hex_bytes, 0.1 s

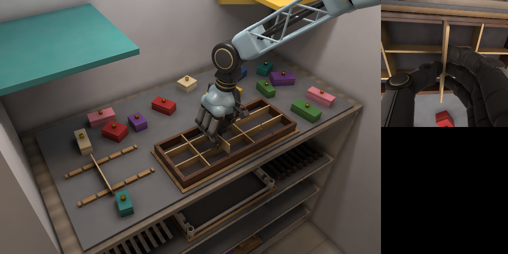R 82 696 739, -10 99 -4, -83 -11 -55, 0, tips 0 -13 176, 30 9 178, 0 9 177, -30 8 178. Camera 793, 0 67 74, 100 0 0

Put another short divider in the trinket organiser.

7F47FC815800800800FFF800800800800800800800800800800800800
